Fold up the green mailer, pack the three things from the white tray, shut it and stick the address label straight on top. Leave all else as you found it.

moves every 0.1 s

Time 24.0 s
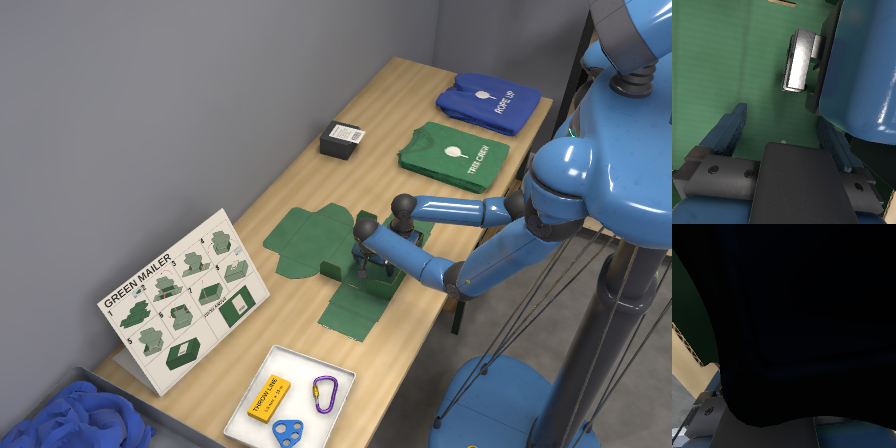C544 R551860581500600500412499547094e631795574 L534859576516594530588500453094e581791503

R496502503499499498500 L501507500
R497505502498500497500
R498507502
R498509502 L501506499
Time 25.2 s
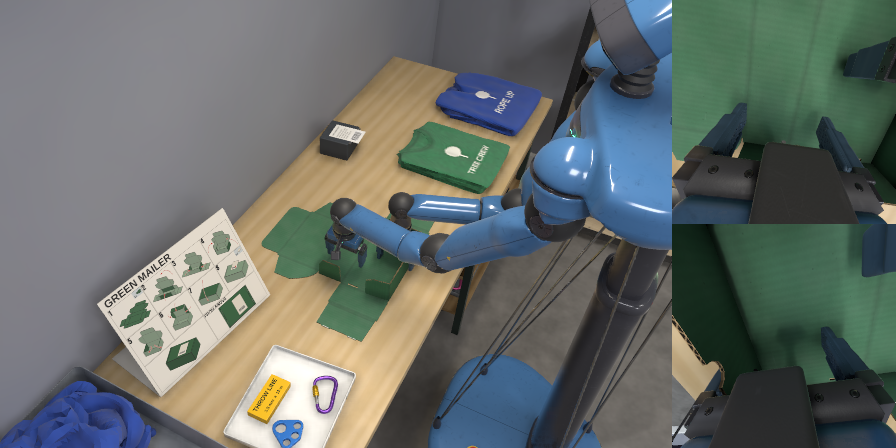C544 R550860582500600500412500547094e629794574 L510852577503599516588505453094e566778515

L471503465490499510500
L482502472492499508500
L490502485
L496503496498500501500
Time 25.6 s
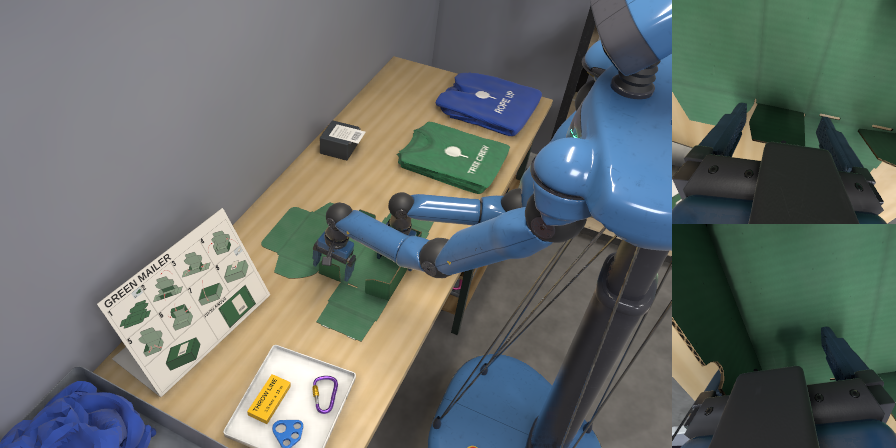C544 R550860582500600500412500547094e629794574 L501853565491599505588510454094e566780512

hold
hold
hold
hold
L498502501
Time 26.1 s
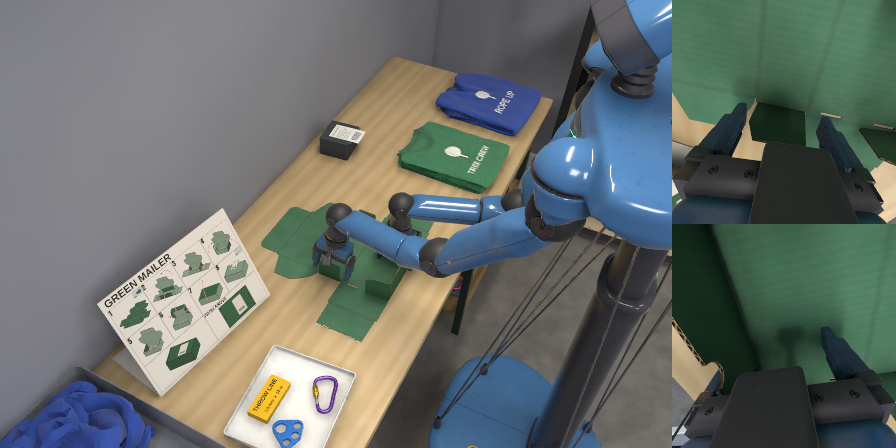C544 R550860582500600500412500547094e629794574 L501853565491599505588510453094e566780512

L497503501
hold
hold
hold
L497500502
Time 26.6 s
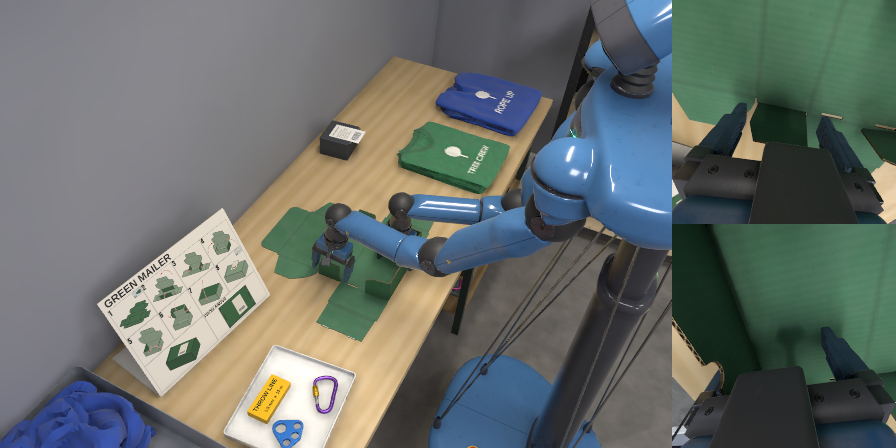C544 R550860582500600500412500547094e629794574 L501853565491599505588510453094e566780512

L495500502500499500500
L499499500
L506498497
L511493495
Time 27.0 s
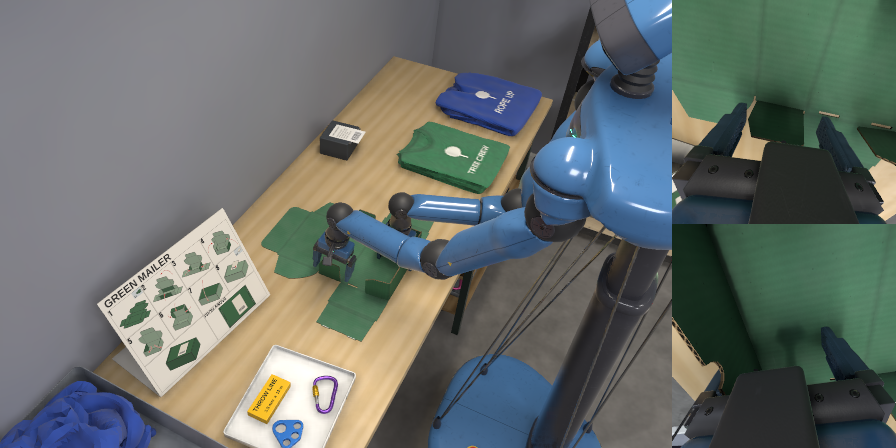C544 R550860582500600500412500547094e629794574 L502852564491599505588510454094e567781512

L512487493
L515484492
L519486490498500497496
L523489488496500493500
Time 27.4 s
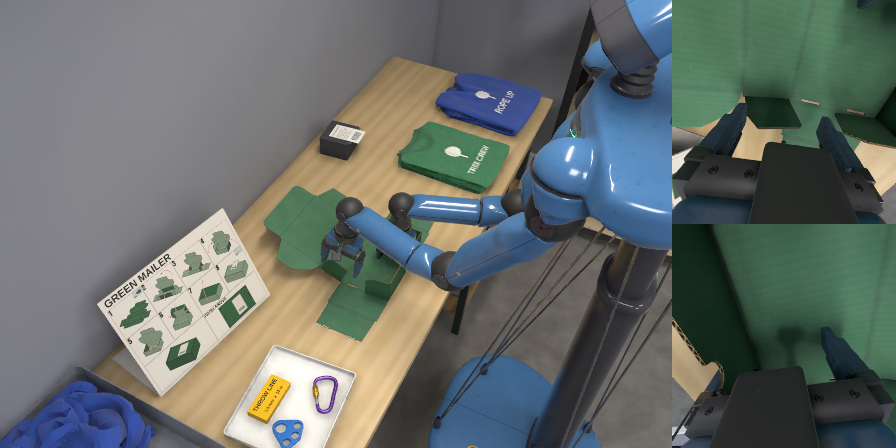C544 R550860582500600500412500547094e629794574 L508843561491599504588510454094e573786507

L524491487495500489490
L526499486493500486500
L525505486492500485490
L524511487493500488500
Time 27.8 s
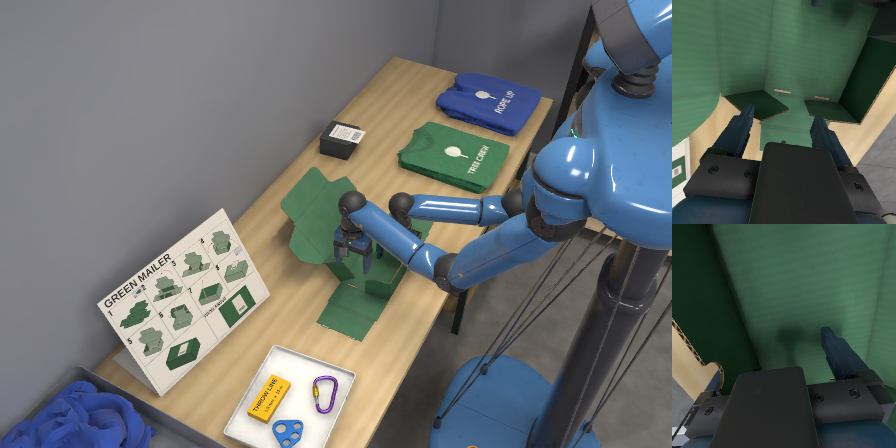C544 R550861582500600500412500547094e629794574 L518838557504600498589495454076e574787506

L521516488496500493494
L518519490499500497500
L514519492500500500492
L507519495500500501500
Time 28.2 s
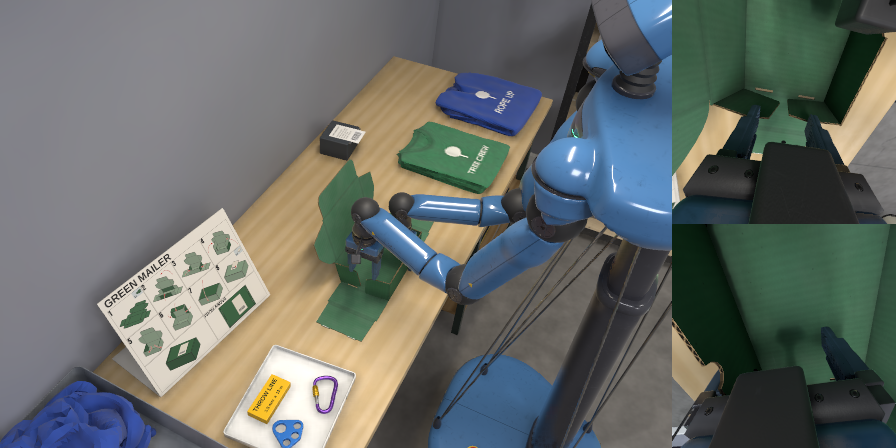C544 R550861582499600500412500547094e629794574 L524840553502600499589498454061e581791501

L500516499501500502494
L498516500
R501506500 L498515500
R503489500
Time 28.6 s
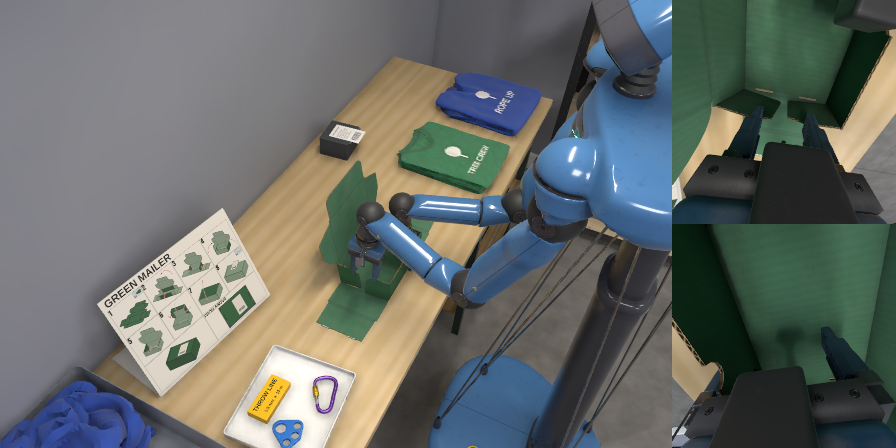C544 R551860582500600500412500547094e629794574 L525842553497600501589503454054e584793499

R506468500499500497460 L497514501
R505450507499501498460
R508446516499505498460
R510459532499518500500
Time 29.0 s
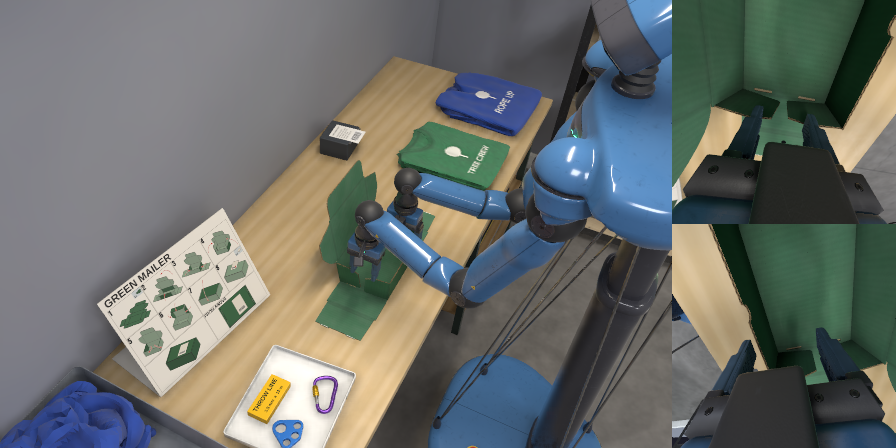C544 R554839586501600499415501553074e631795575 L525842553498600501589502454054e584793499

R512476546498531502461
R513492551498537501500
R513502551498538499500
R513508548497538497500
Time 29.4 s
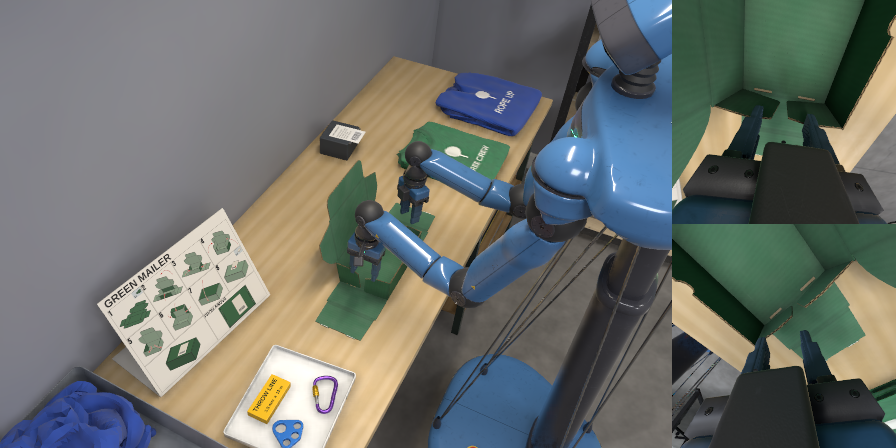C544 R561836608498600496456503590043e634796581 L525842553498600501589502454054e583793499

R513512547497537496500
R512514546498537497500
R511517544498537498500
R510527541499535499500
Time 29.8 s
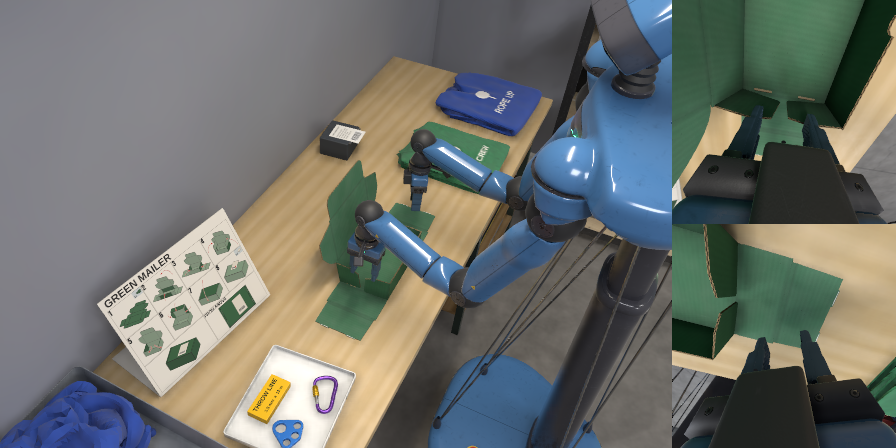C544 R568842628498600492512508599043e634795588 L525842553498600501589502454054e583793499

R507536536499532499500
R504536528499526499500
R501530519500519499500
R499518510501510500500
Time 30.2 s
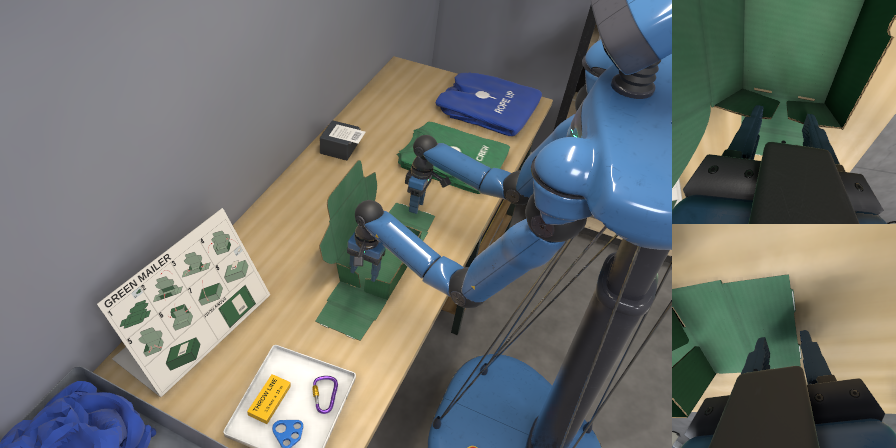C544 R570856638496600492546509589043e633793592 L525842553498600500589502454054e583793499

hold
hold
hold
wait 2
R497502501
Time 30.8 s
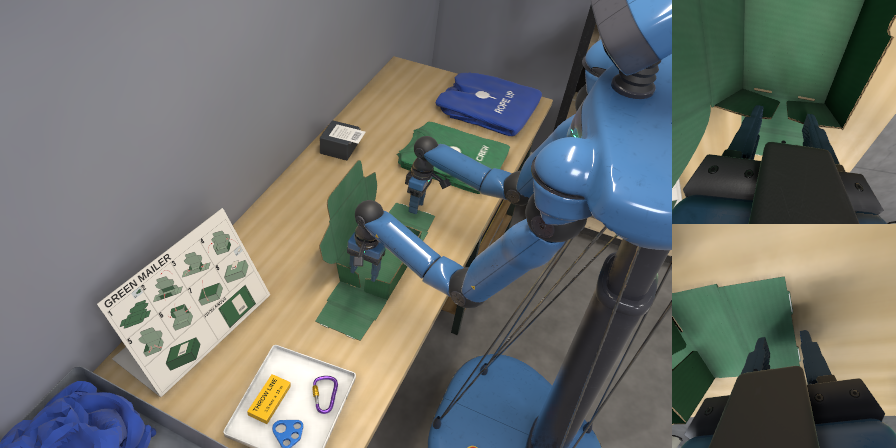C544 R570856638495600493546509588043e634794592 L525842553498600501589502454054e583793499

R496503501
R496503501
hold
R497502501
hold
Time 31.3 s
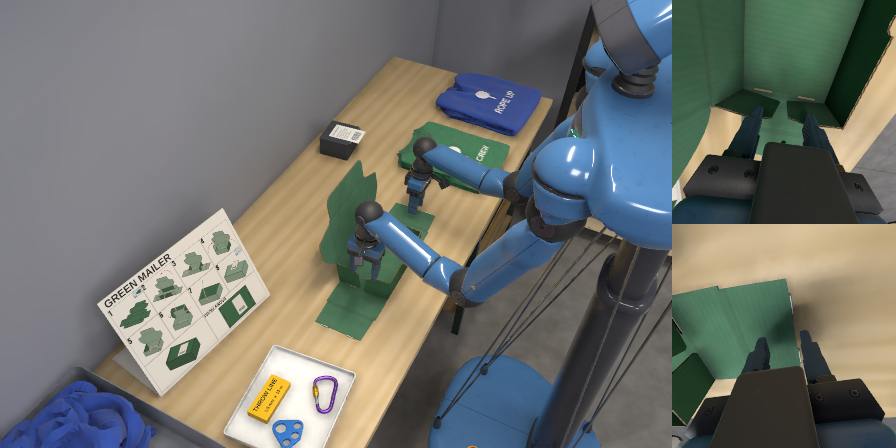C544 R569857638495600493546509588043e633793593 L525842553498600501589502454054e583793499

hold
L499514499498500496500
L500514499497500494495
L500515499497500493500
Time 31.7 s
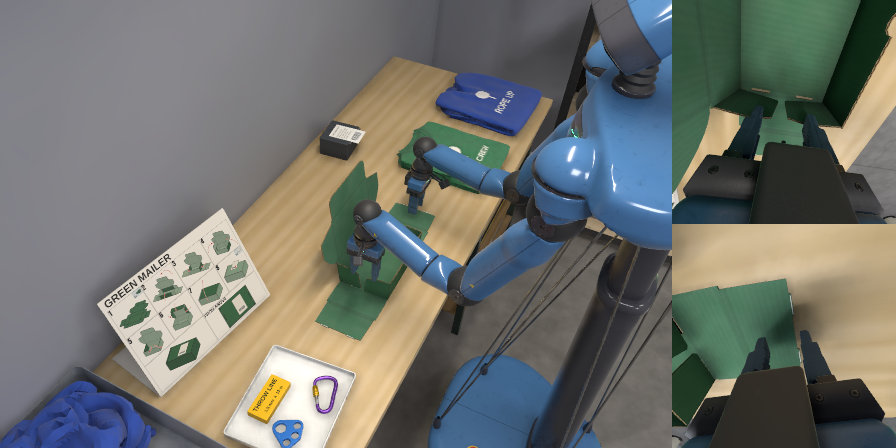C544 R570857638495600493546509588043e633793593 L525842553502600499589498454054e582792500

L500515499497500493492
L500515499497500493500
L500515499497500493492
L500513499497500494500
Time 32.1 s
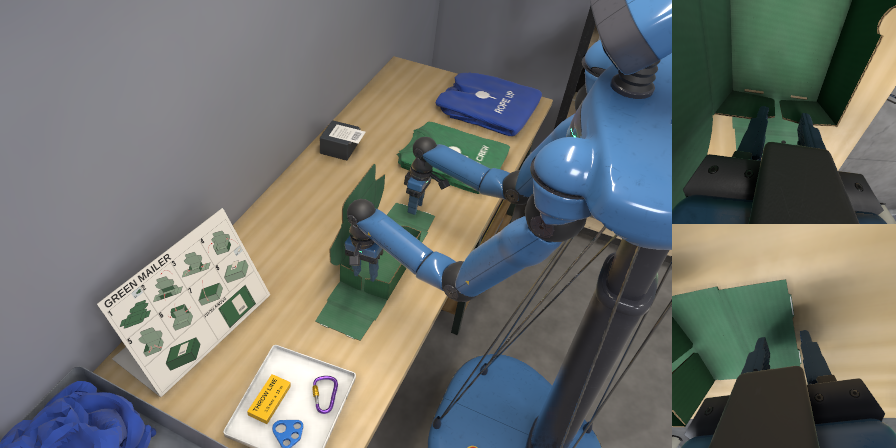C544 R569857638495600493546509588043e633793593 L526843552510599495588489454041e580790502

L500513498497500495500
L499512499498500496500
hold
hold
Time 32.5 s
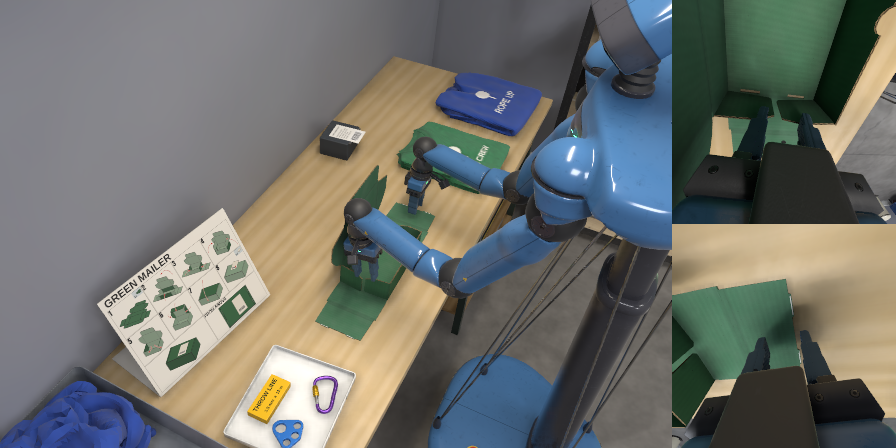C544 R569857638495600493546509588043e633793593 L526843552513599492588485454041e578789504

R497508501500500499500
R495514501
R495512499500500499500
R496507498
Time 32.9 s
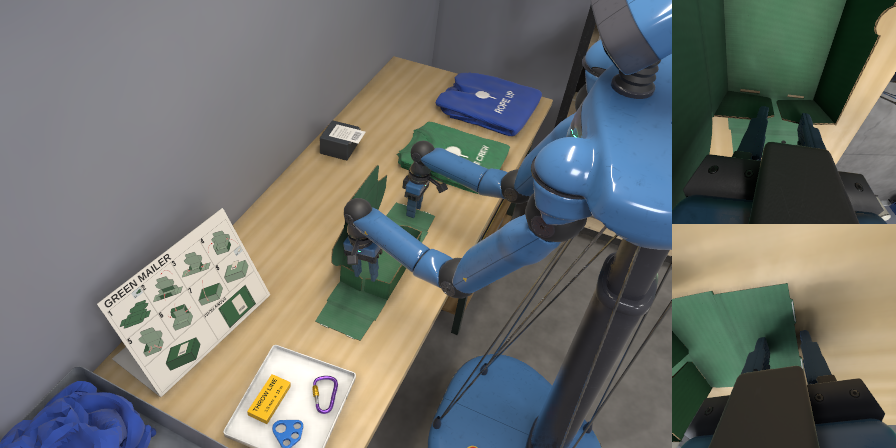C544 R569861638496600493546508588043e632793593 L526843552513599492588485454041e577789504

R496503497
R496502496
R497498497
R497492499
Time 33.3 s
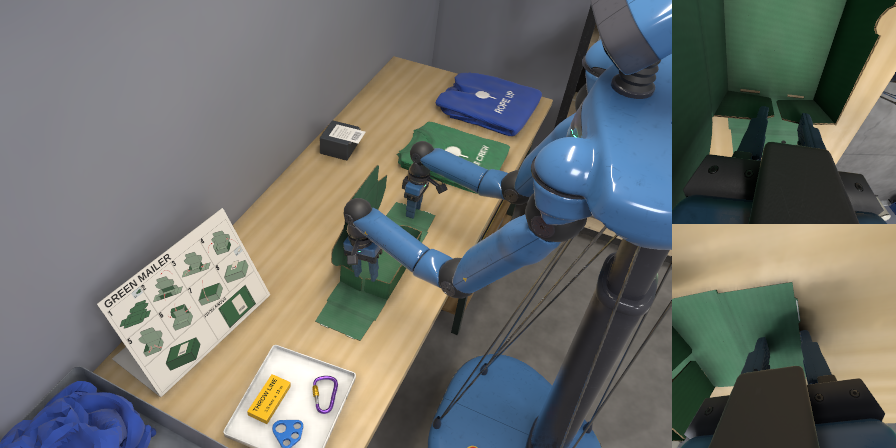C544 R568859637496600493546508588043e632793592 L526843552513599492588485454041e577789504

R497487498
R495483496
R493480491
R491478487
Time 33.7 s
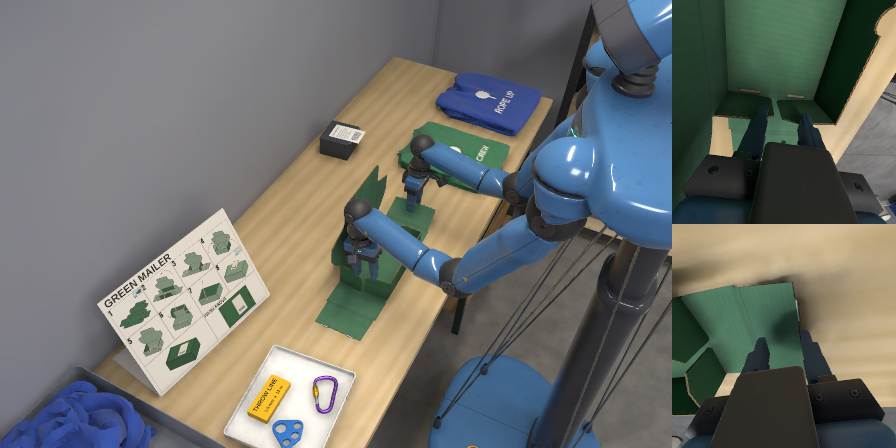C544 R567851635497600494546507588044e632793592 L526843552513599492588485455041e577789504

R488480481
R488484482499500500470
R498495501
R510507525
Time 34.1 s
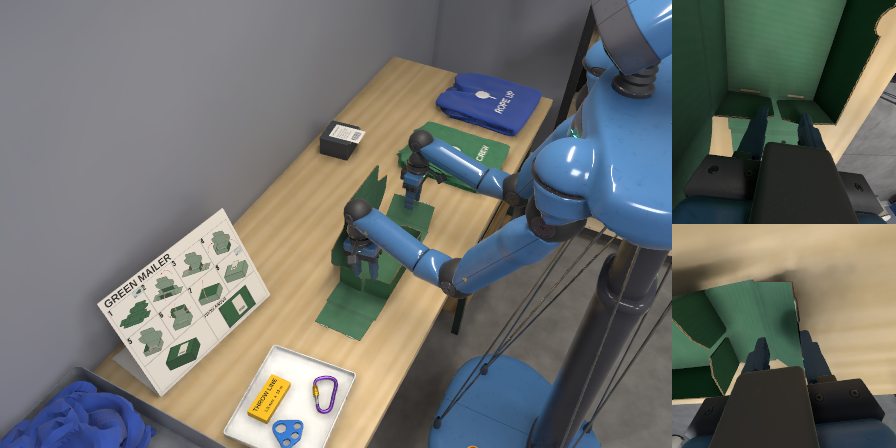C544 R566846633497600493546507588037e632793590 L526843552513599493588485454041e577789504

R516513537499500499500
R517517538501500499500
R511528526
R503535512502500499500
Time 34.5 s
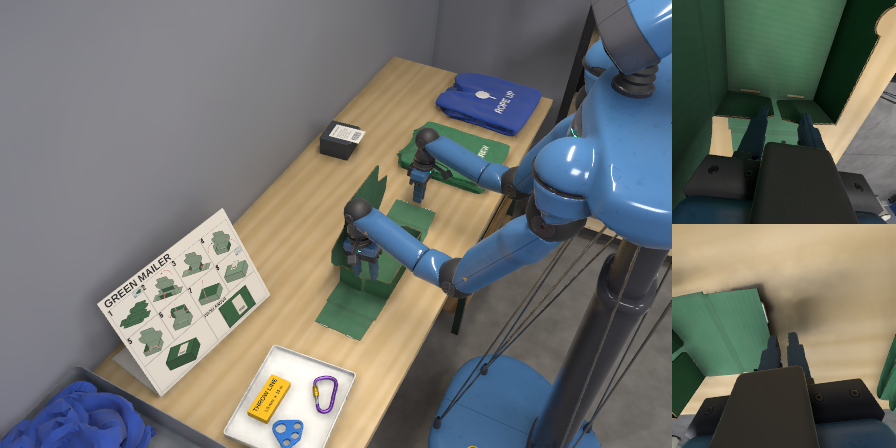C544 R573853646497600493546507588014e632792596 L526843552513599492588485455041e577789504

R498525501
R495509495
R493494491498500501500
R492484490495500503520
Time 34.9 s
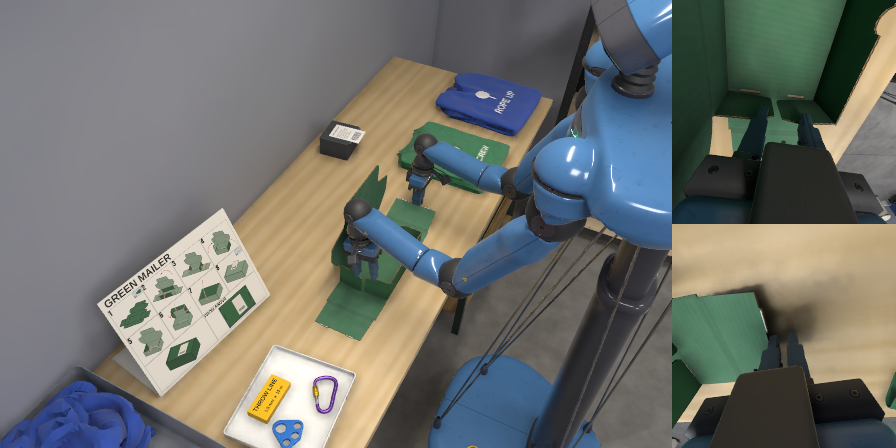C544 R572857644497600493546508588013e632792595 L526843552513599492588485455041e577789504

R491478489495500506500
R489475487496501510540
R485474483494502515500
R483477479491503519540
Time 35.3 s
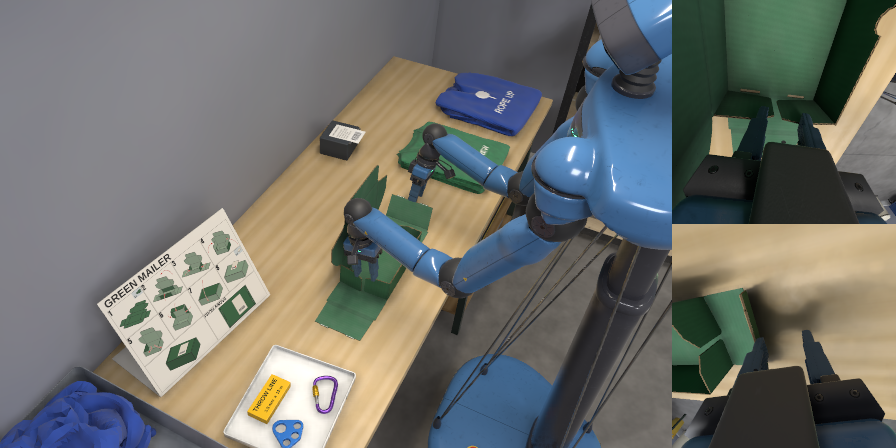C544 R568845638478596485545524586055e636794593 L526843552513599492588485455042e577789504

R482484478487505521500
R481491476482505523512
R479499474480506524500
R478506473480508523500
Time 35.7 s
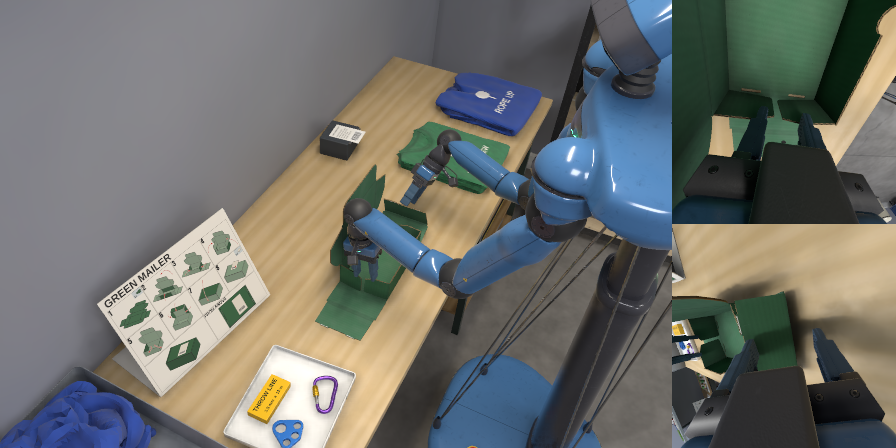C544 R560842626445576466537559571074e644797588 L526843552512599493588486455042e578789504

R480509474485507518500
R481508474494506511493
R480502471507505502500
R480494470518503495482
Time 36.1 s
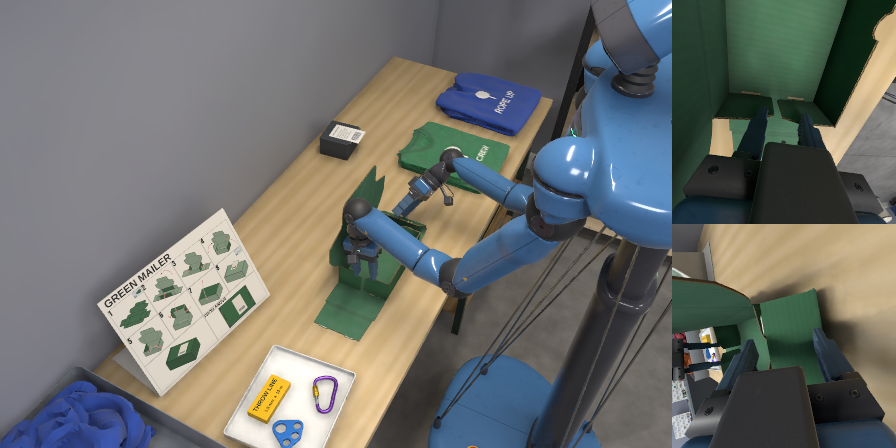C544 R552843616434569471536563569075e649799581 L526843553512599493588486455042e578789504

R483494472521501491500
R486498477521500489473
R488502480520499489500
R490505483517499490500 L501512498
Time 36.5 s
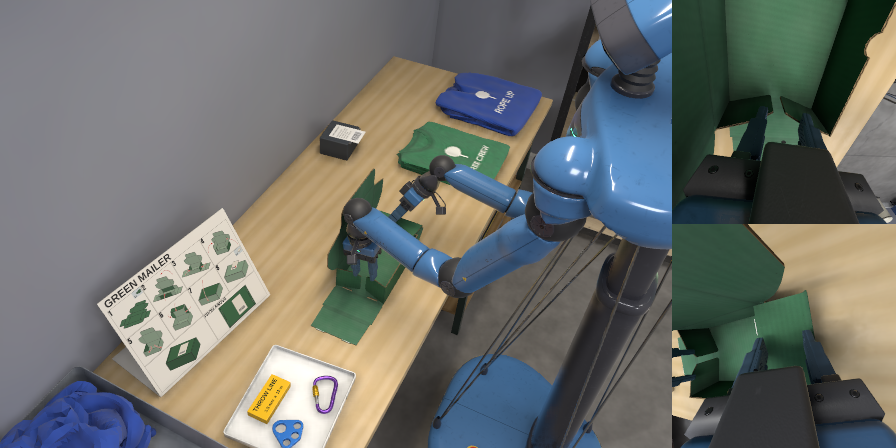C544 R548840607446584499544529585049e651799575 L525843553512599493588486454043e577789504

R492508487511500493500
R494511491505500497496
R496519494501499498500
R497527496501499497500
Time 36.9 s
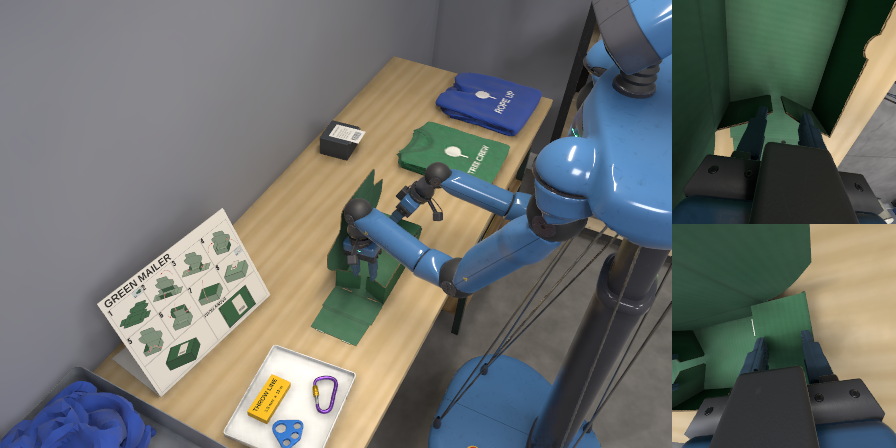C544 R547840606450586510546517587046e650799575 L526843553511599493588487454043e577789504

R497534495505499494500
R497542495510499491500
R495504502498500500500 L495503501500500499500 B500500500
R496505504493500501503
